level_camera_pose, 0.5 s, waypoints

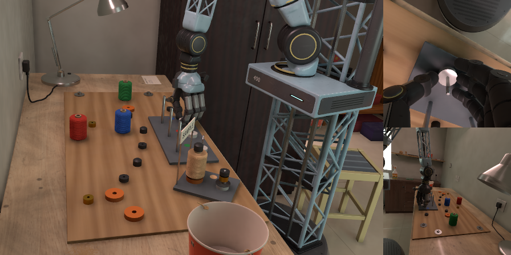R 34 577 1375, 1 100 -1, 66 -1 -75, 31, tips 0 -27 176, 30 20 177, 0 27 179, -30 21 177. Camera 623, 4 41 91, 99 -11 0
R508644594501600499566499425031t500500500i500500500m500500500r500500500

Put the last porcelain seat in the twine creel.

R509645594500600499566499425042t500493500i500505500m500506500r500505500
